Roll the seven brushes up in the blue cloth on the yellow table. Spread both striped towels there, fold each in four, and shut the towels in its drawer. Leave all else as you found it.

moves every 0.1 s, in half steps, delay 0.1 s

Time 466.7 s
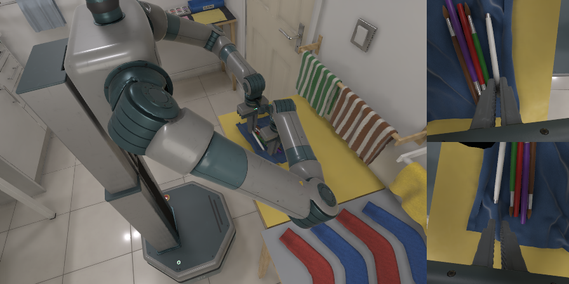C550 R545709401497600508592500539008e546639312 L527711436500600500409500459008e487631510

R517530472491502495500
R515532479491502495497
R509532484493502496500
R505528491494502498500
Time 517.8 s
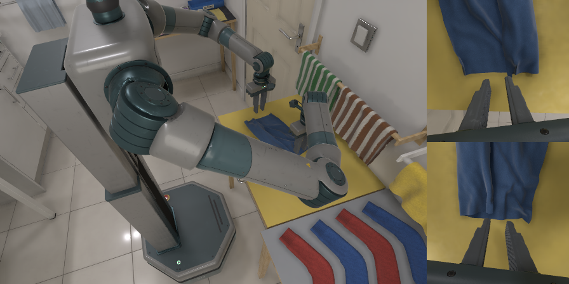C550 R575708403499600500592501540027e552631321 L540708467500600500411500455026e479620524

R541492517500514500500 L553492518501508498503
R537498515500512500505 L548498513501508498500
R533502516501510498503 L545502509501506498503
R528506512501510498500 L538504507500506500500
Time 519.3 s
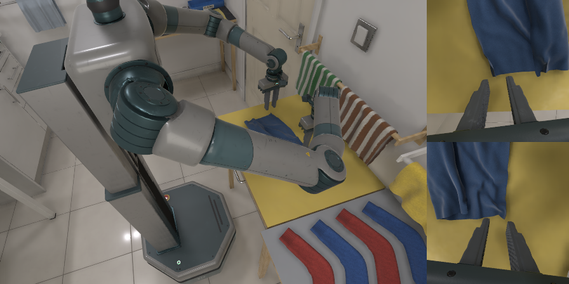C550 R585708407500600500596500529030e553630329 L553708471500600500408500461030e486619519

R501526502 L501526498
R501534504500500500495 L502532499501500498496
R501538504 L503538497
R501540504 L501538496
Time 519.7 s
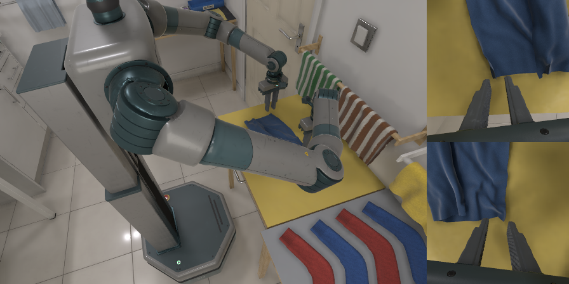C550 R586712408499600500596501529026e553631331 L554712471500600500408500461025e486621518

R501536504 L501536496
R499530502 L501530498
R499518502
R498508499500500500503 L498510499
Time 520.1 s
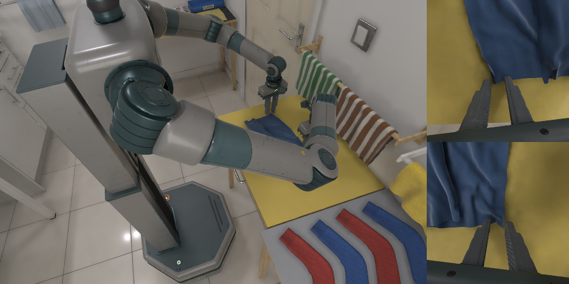C550 R586718409499600500596501529026e551633333 L554717470500600500408500461025e487624516

hold
R498498499500500500496
hold
hold
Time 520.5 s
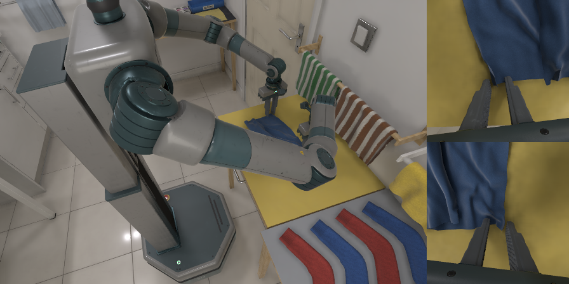C550 R586719409499600500596501529025e551634334 L554719471500600500408500461025e487624516

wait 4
L499496498
hold
hold
R498500499 L499498498
R498502499 L499502498
R498504499 L498504499
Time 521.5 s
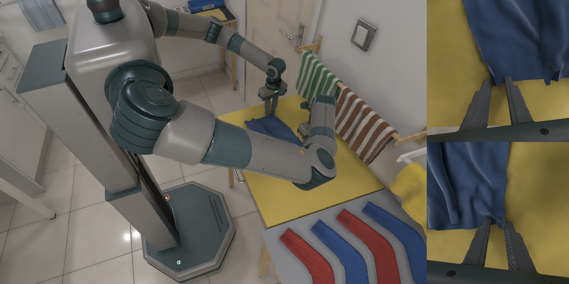C550 R586719409499600499596501529025e551634334 L554719470500600500408500461025e487624515

R499506498 L498506499
R499506498 L498506499
R499506498
R499506498501500498496 L499504498502500501495
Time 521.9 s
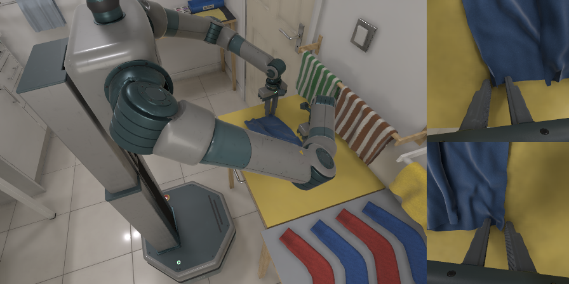C550 R586720409499600500596501529025e550634334 L554720470500600500408500461025e487625515

R497506497 L499506498
hold
hold
L498504499
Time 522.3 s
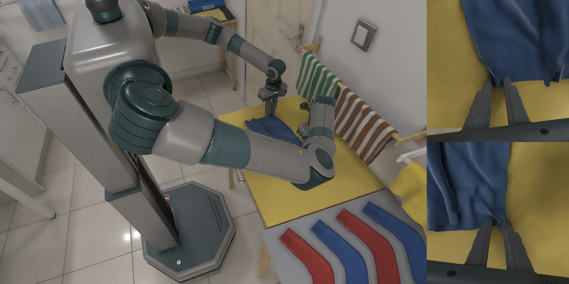C550 R586720409500600500596500529021e550634334 L554720470500600501408500461020e487625515

hold
R497504497500500500495 L498502499500500500495
L497502497
hold
hold
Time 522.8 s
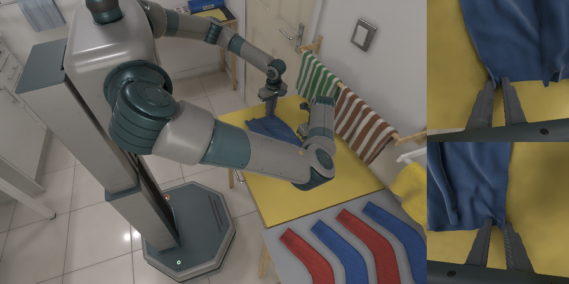C550 R586720409500600500596500529021e550634334 L554720470500600500408500461015e487625515

hold
L498504499
R497504497498500499496 L496504499500500500497
hold
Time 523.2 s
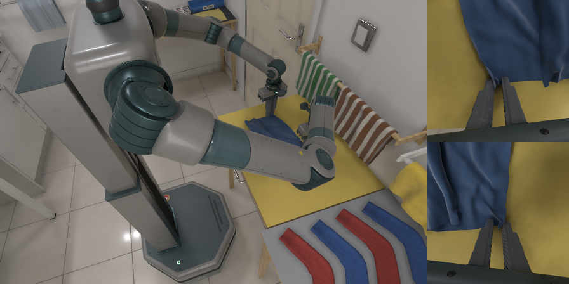C550 R586720409500600500596500529016e550634334 L554720470500600500408500461015e487625515

R497506497 L496502499
hold
R497504497500500500497 L496504499500500500497
R495504496
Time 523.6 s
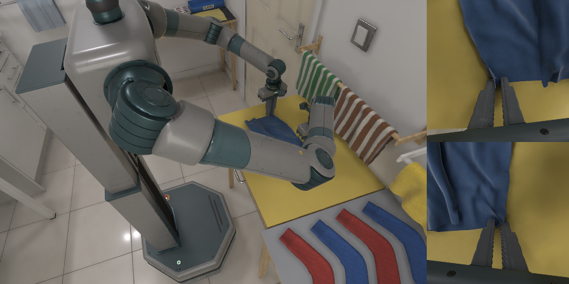C550 R586720409500600499596500529012e550634334 L554720470500600500408500461012e487625515

L496504499
hold
R497504497500500500497 L496502499500500500497
R495506496 L494504498
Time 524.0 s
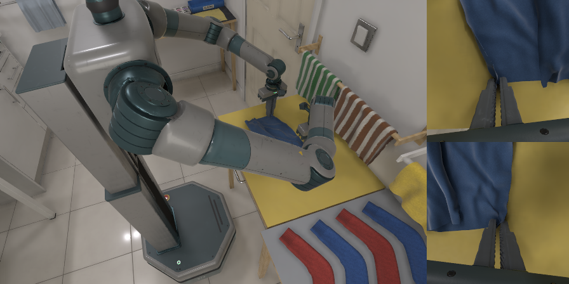C550 R585720409500600500596500529008e550634334 L554720470500600500408500461008e487625515

R497506497500500500505 L494504498500500500504
hold
R495504496500500500495 L496502499502500501495
L496504499
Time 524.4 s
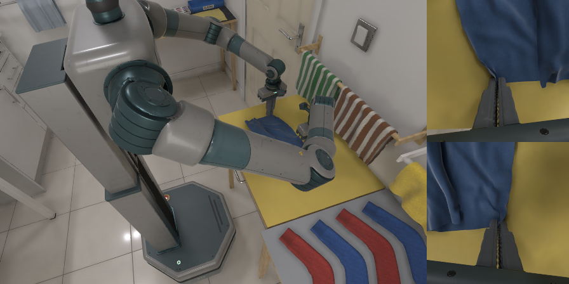C550 R585720409500600500596500529004e550634334 L554720470500600500408500461004e486625515

hold
hold
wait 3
R497506497 L494502498
hold
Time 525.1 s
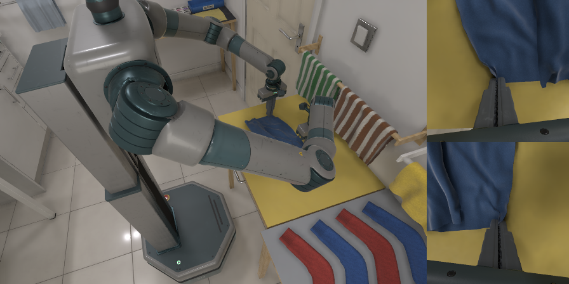C550 R585720409500600500596500529002e550635333 L553720470500600500408500461002e486625515

hold
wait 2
R495504496
R495494496498498499500 L496490499500500500500
R493484496498496499500 L494478498500498500500
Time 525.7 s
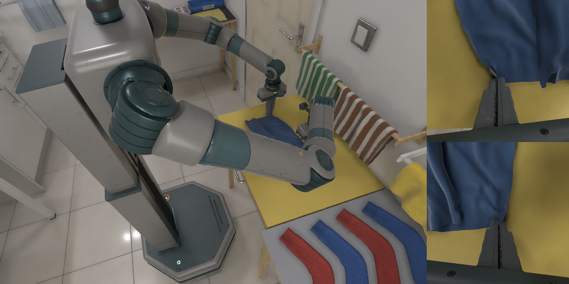C550 R585720409500600500596500529002e550635333 L553720470500600500408500461002e486625515

R493472496500494500500 L492466498
R492464493500494500500 L490460497500496500500
R490462493500494500500 L487458496500496500500
R488462492500492500500 L485460493500496500500
